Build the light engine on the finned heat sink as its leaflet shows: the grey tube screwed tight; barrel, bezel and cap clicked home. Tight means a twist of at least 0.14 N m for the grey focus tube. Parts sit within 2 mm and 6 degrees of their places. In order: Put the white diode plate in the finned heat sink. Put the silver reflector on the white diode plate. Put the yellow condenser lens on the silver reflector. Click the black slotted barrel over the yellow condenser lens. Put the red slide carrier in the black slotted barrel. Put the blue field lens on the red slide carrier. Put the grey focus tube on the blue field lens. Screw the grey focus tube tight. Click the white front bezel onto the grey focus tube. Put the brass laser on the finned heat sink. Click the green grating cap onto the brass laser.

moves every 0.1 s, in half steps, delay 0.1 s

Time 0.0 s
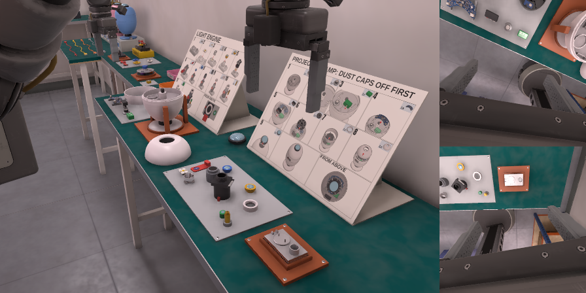C526 R521547380500600500564500423110e507466321 L402568555500600500564500423110e350484526

hold
R502500499
R508498488503504500500
R519494472506510501500
R529492453510514500500e485508440
R537496434513520500500e479512419
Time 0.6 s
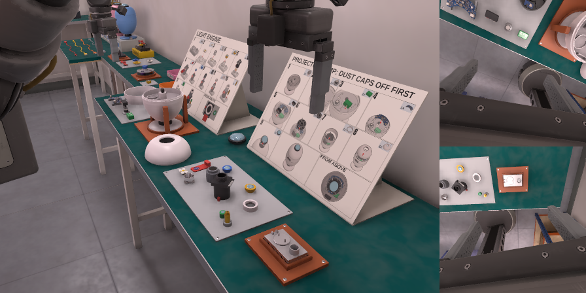C526 R522546378500600502562502421110e507467317 L402569555500600500564500423110e350484526

R540500419517524502500e475526402
R538510410521526504500e474544390
R534524411525526506500e473562386
R526540417528526509500e474578390
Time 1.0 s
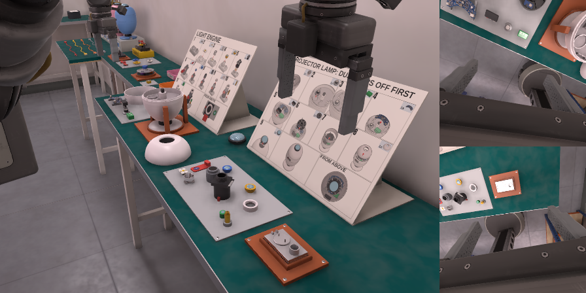C526 R530546363499599514548512413110e502472298 L402568555500600500564500423110e350484526

R517556432530522512500e475596399
R508568453531516513500e482608417
R500576474531512516500e489616435
R492578499528506516500e496616454
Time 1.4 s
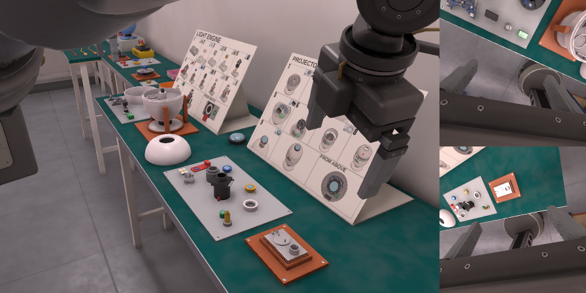C526 R535557349495593535533535412110e498491277 L402568555500600500564500423110e350484526

R488578520527502514500e504612476
R485568535524498514500e510602490
R483556539520496512500e510586500 Le498502501
R483544539518496509500e507570505
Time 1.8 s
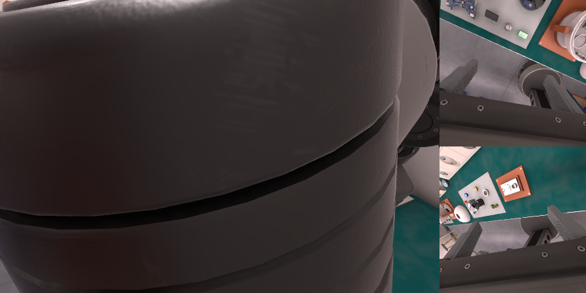C526 R533571350487585551526553419110e498514271 L403568555500600500564500423110e350484526

R488530533512496506500e508550507
R492518522
R499506511503498500500
R498502501
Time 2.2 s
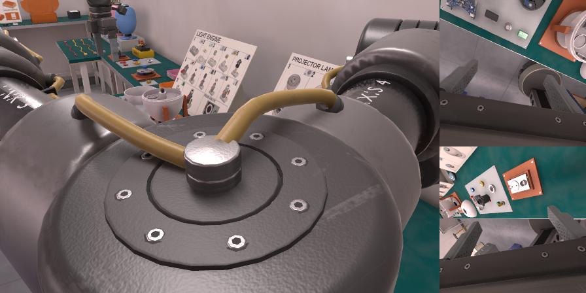C526 R530579358480578560525563426110e500526272 L403568555500600500564500423110e350484526

hold
hold
hold
R498500501
